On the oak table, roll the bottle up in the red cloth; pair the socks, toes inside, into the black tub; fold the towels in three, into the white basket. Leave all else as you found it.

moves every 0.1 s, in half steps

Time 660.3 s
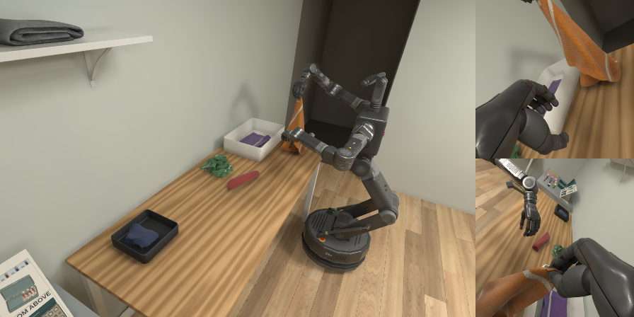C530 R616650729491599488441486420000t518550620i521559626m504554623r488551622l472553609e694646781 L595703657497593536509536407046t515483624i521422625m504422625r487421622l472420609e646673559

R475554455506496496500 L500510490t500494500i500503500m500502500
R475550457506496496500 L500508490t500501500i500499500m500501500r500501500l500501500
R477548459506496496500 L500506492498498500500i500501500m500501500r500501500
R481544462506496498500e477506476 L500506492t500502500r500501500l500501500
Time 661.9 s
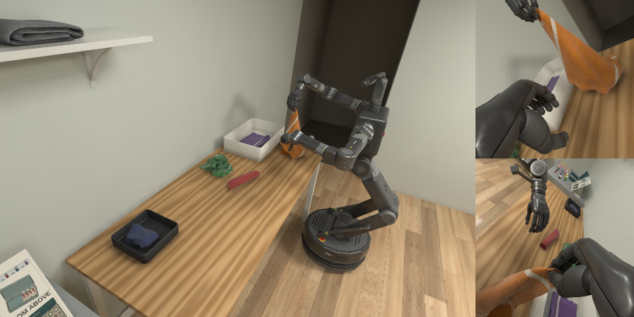C530 R608665716496600494444493418000t518550620i521559626m504554623r488551622l472553609e684650773 L594707654497594535510535407044t515483624i521424625m504423625r488423622l472421609e647671558

hold
hold
hold
hold
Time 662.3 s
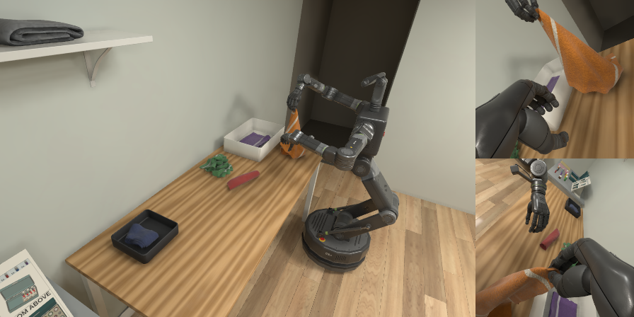C530 R608665716496600494444493418000t518550620i521559626m504554623r488551622l472553609e684650773 L594707654497594535510535407044t515483624i521424625m504423625r488423622l472421609e647671558

hold
hold
hold
hold
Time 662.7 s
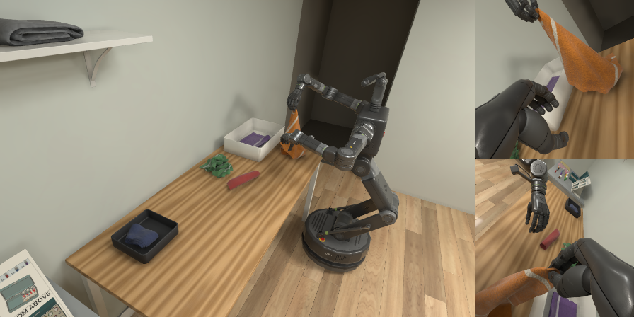C530 R608665716496600494444493418000t518550620i521559626m504554623r488551622l472553609e684650773 L594707654497594535510535407044t515483624i521424625m504423625r488423622l472421609e647671558

hold
hold
hold
hold
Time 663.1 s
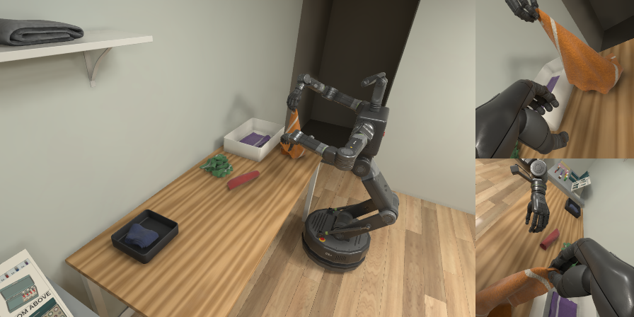C530 R608665716496600494444493418000t518550620i521559626m504554623r488551622l472553609e684650773 L594707654497594535510535407044t515483624i521424625m504423625r488423622l472421609e647671558

hold
hold
hold
hold
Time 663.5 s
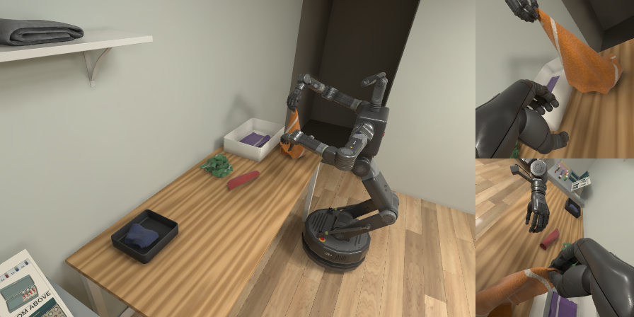C530 R608665716496600494444493418000t518550620i521559626m504554623r488551622l472553609e684650773 L594707654497594535510535407044t515483624i521424625m504423625r488423622l472421609e647671558

hold
hold
R502514494500502500500 L498492498498500500500
R502532486502504498500 L492488494496500500500
R502552478504506498500 L486482490494500500500
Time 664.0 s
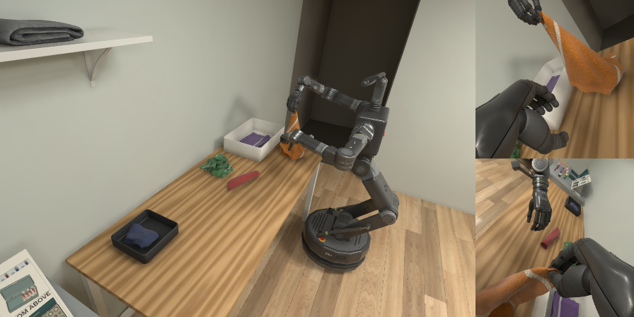C530 R608670715497600495442494418000t518550620i521559626m504554623r488551622l472553609e684652773 L592705653497594533510533406044t515483624i521424625m504423625r488423622l472421609e646672558

R501560472504508498500 L482482488
R501570468504510498500 L480478486494500500500
R501574468504512496500e494524496 L478478486494500500500
R501576466504512496500e494520494 L478478488494500500500
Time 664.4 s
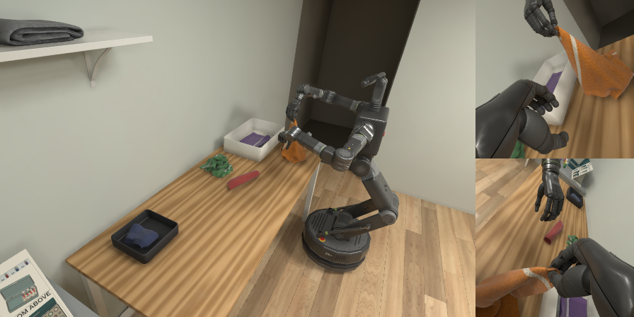C530 R608683709499600498437498423000t518550620i521559626m504554623r488551622l472553609e683657773 L588702650497595530510530405044t515483624i521424625m504423625r488423622l472421609e644674560

R501578468504512498500 L478480488494500500500
R501578468502512498500 L480482490494500498500
R503576472502512500500 L482484492494500500500
R503574472500512500500 L484486498494500500500
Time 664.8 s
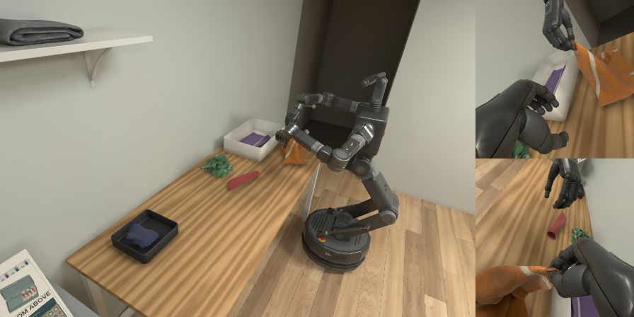C530 R607699703500600500431500428000t518550620i521559626m504554623r488551622l472553609e682662772 L583699648497596526510526404044t515483624i521424625m504423625r488423622l472421609e641677563

R505578474500512500500 L484488500494500500500
R505580474500514500500 L484490502494502500500
R505584474500516500500e492530488 L484492502494502500500
R505588472500516500500m500491496 L484492502494504500500
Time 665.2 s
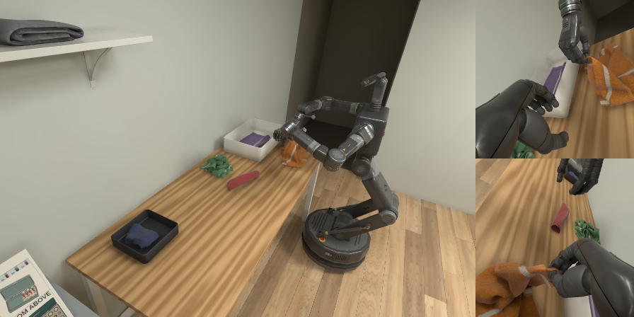C530 R608715697500600500424500435000t518550620i521559626m504554623r488551622l472553609e681669770 L580698648498597522509522403044t515483624i521424625m504423625r488423622l472421609e637679567

R505588474500516502500 L484490502494504500500
R507584474500516502500 L486490502494504500500
R507578476500514502500i499473487r500499500 L488492504
R506568478500514500500 L490494502496502500500
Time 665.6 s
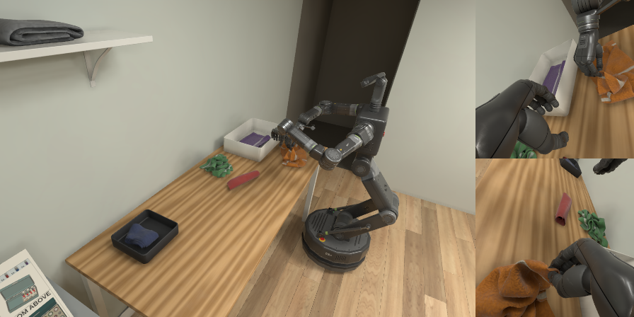C530 R608729693500600500419500442000t518550620i521559626m503554623r488551622l472553609e679676767 L577697649499598520507520402044t515483624i521424625m504423625r488423622l472421609e633681572

R506556484500512500500 L490496502496504500500
R506540486500510500500 L494494502
R504526492500508502500e496510488 L496496502498502500500
R502512496
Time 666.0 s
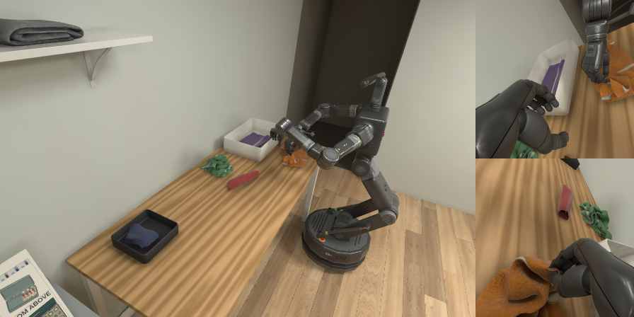C530 R609739690500600500415500448000t518550620i520559626m503554623r488550622l472553609e679681765 L575697649499598518505518402044t515483624i521424625m504423625r488423622l472421609e631681574

R502502500
hold
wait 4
L504496504
hold
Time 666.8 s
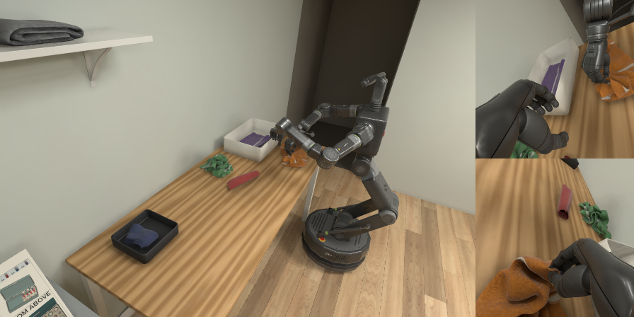C530 R609739690499600500415499448000t518550620i520559626m503554623r488550622l472553609e679681764 L575696649499598518505518402044t515483624i521424625m504423625r488423622l472421609e631681574

hold
hold
R502496500500502500500t503528482i499473488
R502496500500504500500t501519489i499479491m501494497r500502500l500502500
R504496498500504500500t498498500i500492497m501503500r500508500l499507501
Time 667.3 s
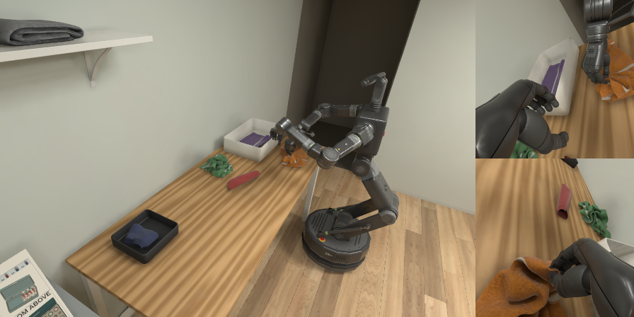C530 R609739690500600500414500449000t517550620i519559626m503553623r488551622l472553609e679681764 L575696649499598518505518402044t515483624i521424625m504423625r488423622l472421609e631681575

R504498498500504500500t497487504i501498499m501504502l499507500
Rt498478504i502504499m501511502r500508499l500508500
R502498498500502500500t496482505i501499499m500506502r500504500l501504500
R502498500500502500500t498485502i501506500m500508501r500508500l500508500
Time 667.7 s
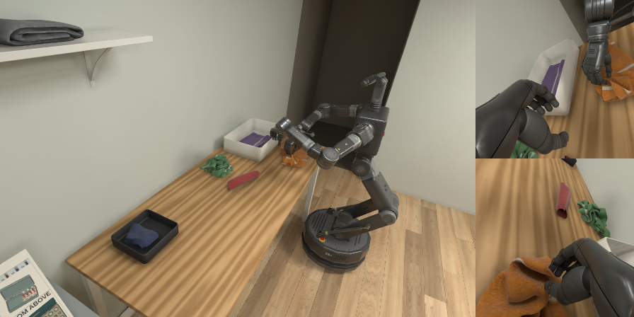C530 R609739689500600500413500451016t515531625i521561625m504562626r488560621l472562609e678681764 L575696649499598518505518402044t515483624i521424625m504423625r488423622l472421609e631681575

R504498500t500491500i500508500m500508500r500510501l500509500
Rl500509500
Rt501498500r500505500
Rm500501500
hold
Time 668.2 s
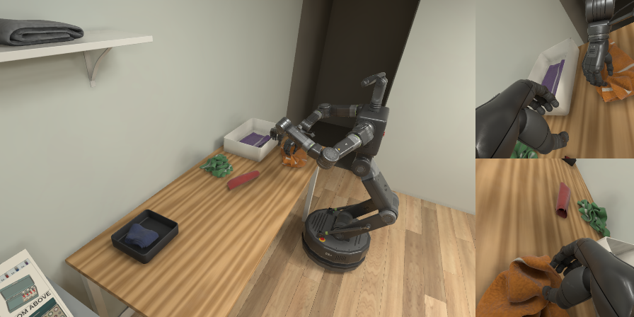C530 R609739689500600500413500451031t515524625i521569625m504569625r488570622l472572609e678681764 L575696649499598518505518402044t515483624i521424625m504423625r488423622l472421609e631681575

hold
R506472510500508500500t500499500i500502500m500502500r500502500l500502500 L502496504
R512444518500516500500 L502498510498502500500
R521416528500524500500t500497500i500503500m500503500r500503500l500503500 L500498514496504500500
R525410533500528500500t500498500i500501500m500501500 L502498518496504500500
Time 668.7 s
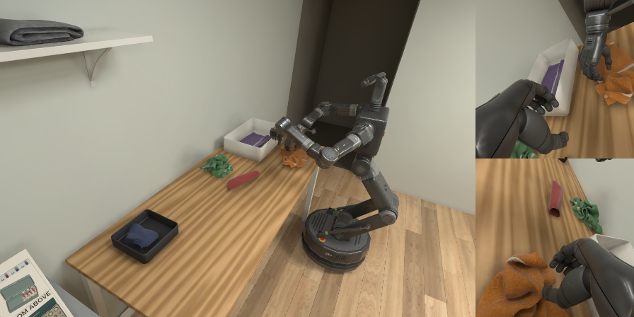C530 R610733691500600500410500457033t515523625i521571625m504571625r488571622l472573609e679677767 L575696650499599517504517402044t515483624i521424625m504423625r488423622l472421609e630681576

R527416537500532500500t500496500i500503500m500503500r500503500l500503500e511450526 L500498518496504500500
R527434537500532500500 L502500520496504500500
R527458537500532500500 L502500522496504500500
R527476539500532500500 L505500524496504500500
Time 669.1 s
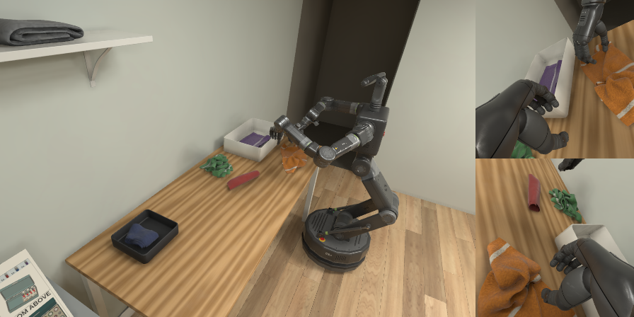C530 R615718699500600500402500479040t515520625i521574625m504574625r488574622l472576609e682670772 L575697654500599514501514401044t515483624i521424625m504423625r488423622l472421609e628682580

R527488541500532500500 L507500526496504500500
R527492541500530500500 L509502528
R529492543500532500500 L509502532496504502500
R531492543500532500500 L511502534
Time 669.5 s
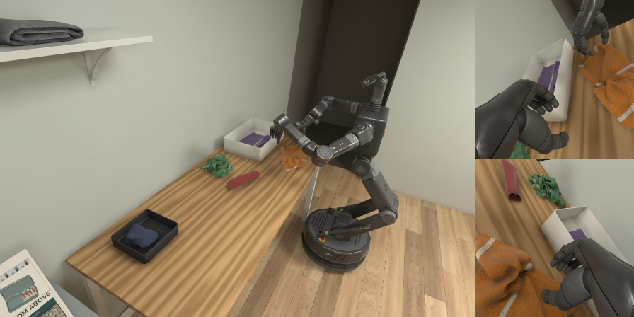C530 R620716707499600500400499500040t515519625i521574625m504574625r488575622l472576609e686669776 L575698659500599512499512401044t515483624i521424625m504423625r488423622l472421609e625683583

R531492545502534500500e514488518 L511502538498504500500
R531492545502532498500 L513504538498504500500
R531492547500534498500 L513506540496506500500e487500524
R531494547500534500500 L515506542
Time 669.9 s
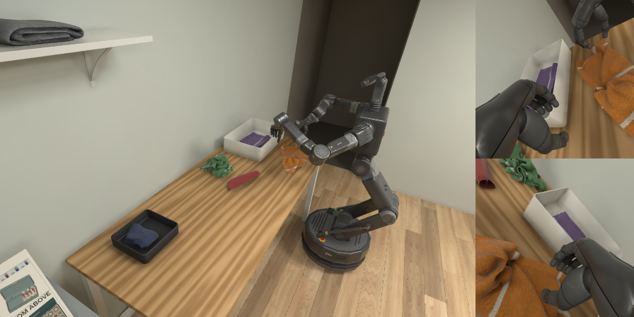C530 R626715715500600500402500522040t515519625i521574625m504574625r488575622l472576609e689667780 L577699666500600510496510401044t515483624i521424625m504423625r488423622l472421609e623683588

R531494547500534500500 L515504542498504500500
R533496545500532500500 L517506544498504500500
R531496547500534500500 L519506544496506500500
R531496547500534500500 L519508546
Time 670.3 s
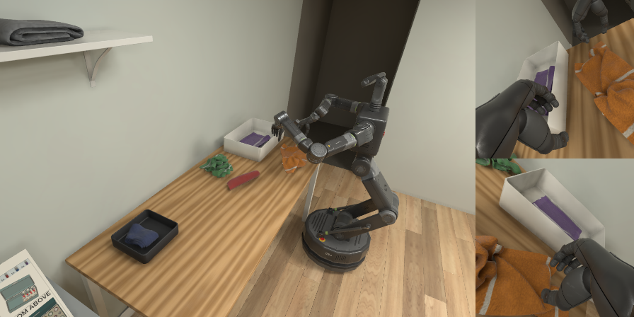C530 R631714724499600500410500543040t515519625i521574625m504574625r488575622l472576609e693668784 L580701674501600508493508401044t515483624i521424625m504423625r488423622l472421609e621684593

R531496547500534500500e516494514 L519508546498506502500
R531496545500534500500 L521508548498506502500
R531496545500534500500 L523510547498506502500
R529498543500532498500 L523510547498504500500r500501500l500501500
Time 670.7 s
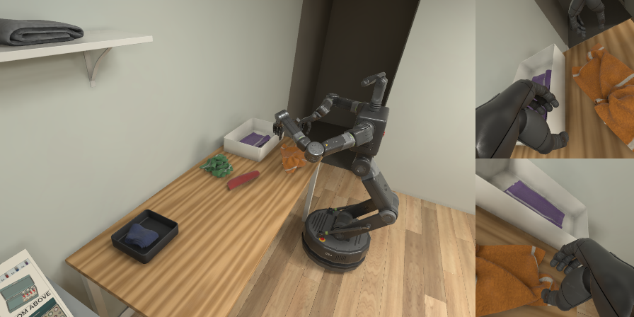C530 R637714733499600500422499563040t515519625i521574625m504574625r488575622l472576609e696667787 L583703683500600506489506401044t515483624i521424625m504423625r488423622l472421609e619686599

R529502543500534498500e514488512 L525514549498506500500m500501500
R529506543502534500500e514476512 L527518553496506500500m499500500
R529512545502536500500e514470512 L531524557496508500500t500495500i500502500m500501500
R531518547500536500500e518474514 L533528563498508502500t500499500i500501500
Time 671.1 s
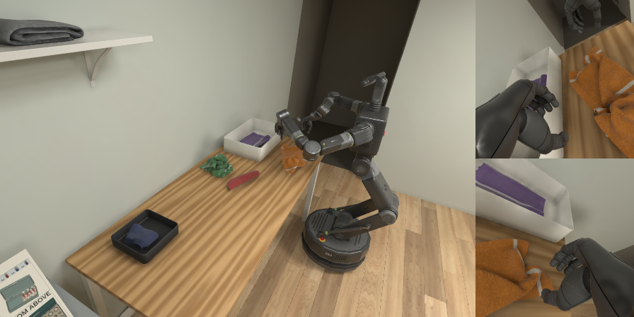C530 R642715742499600500438499579040t515519625i521574625m504574625r488575622l472576609e699664789 L588707693501600504485504401043t515482624i521424625m504424625r488423622l472421609e617687606

R531526547500536500500e518478514 L536534567498508502500t500495500i500502500m500502500
R531530547500538500500e514482508 L538538571498508500500t500501500i500499500m500501500r500501500l500501500
R529534545500538500500e514484510 L540542571498508500500i501500500
R529534545500536500500e512488506 L538542571498508500500
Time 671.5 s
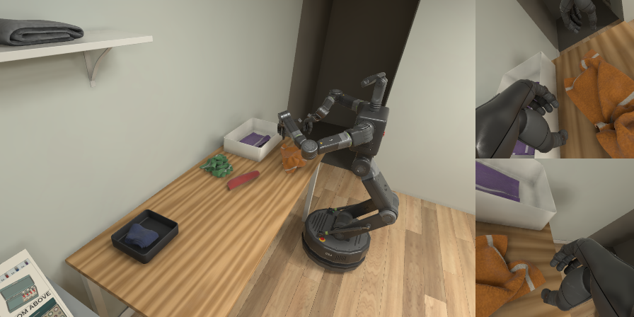C530 R648721751499600500460500592040t515519625i521574625m504574625r488575622l472576609e703660791 L595714706501600502480502402040t515480624i521425625m504425625r488424622l472422609e617691615

R527536543500534500500e514500510 L538544569498510502500i500501500
R527534541500534500500e512502508 L536540567498510502500i500499500
R525534537500532498500e510508508 L535540561498508502500i500501500
R523530533500528500500 L531532555500506500500i500499500r500501500l500501500
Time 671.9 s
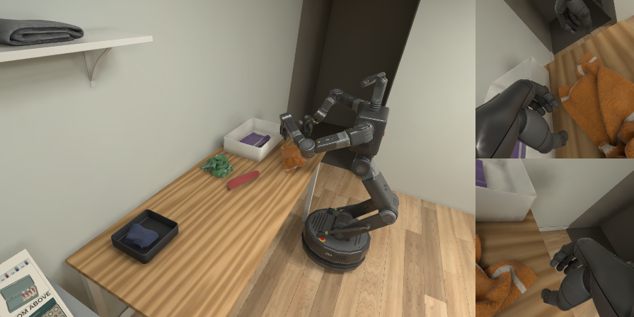C530 R652728759499600500481500598040t515519625i521574625m504574625r488575622l472576609e705660793 L602722719500600500474500404041t515481624i521425625m504425625r488424622l472422609e617694626

R519526528500524500500 L527528547500506500500t500495500i500502500m500501500
R517520524500520500500 L521522538t500499500i500501500
R510510514 L514514522t500495500i500502500
Lt500502500i499500500
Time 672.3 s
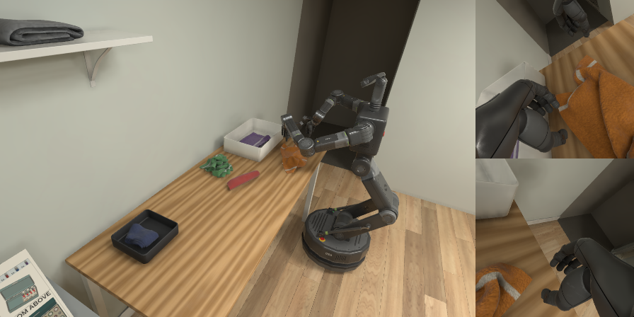C530 R655733763500600500494500600040t515519625i521574625m504574625r488575622l472576609e707663794 L605727726500600500471500404038t515479624i521426625m504426625r488425622l472423609e618697633

L502498500
Li500499500
hold
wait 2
R500498496 L500498496
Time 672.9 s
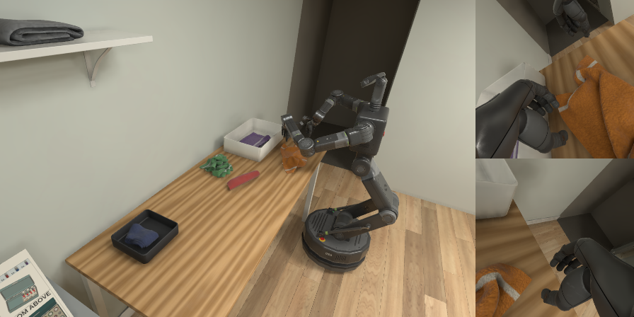C530 R655733764500600500494500600040t515519625i521574625m504574625r488575622l472576609e707663794 L606727727500600500471500404040t515481624i521425625m504426625r488425622l472423609e619697633

hold
hold
hold
R498506498502504500500 L504508516500506500500
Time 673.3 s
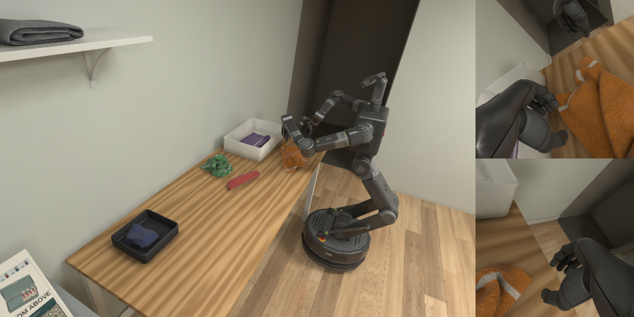C530 R655733763500600500495500600040t515519625i521574625m504574625r488575622l472576609e707663794 L605728727500600500471500404040t515481624i521425625m504426625r488425622l472423609e618697633

R494516496502506500500 L509518532500510500500
R488524494502508500500 L513528552500514500500i500501500
R484528494502510500500 L513532560500516502500
R484530494502510500500 L516536568500520502500
